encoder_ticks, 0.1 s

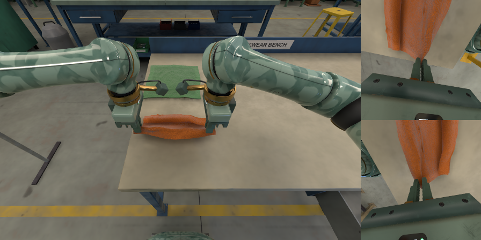R joints 88 28 -73 114 130 -131 41, 440 -87 910, -1 0 -100, 100 1 -1, 9. L joints 102 37 -90 117 126 -111 27, 441 129 908, 0 2 -100, -100 -1 0, 4. Torso joints 237. Base. Head 0 52. Camera 186 0 1264, 62 0 -78, 0 -100 0
3049,2364,1219,3345,3532,553,2511,9,3212,2464,1029,3379,3486,779,2357,4,237,0,0,2048,2047,2634

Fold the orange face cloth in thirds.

3111,2356,1218,3314,3597,539,2512,6,3257,2456,1036,3352,3548,756,2352,0,238,0,0,2048,2047,2634
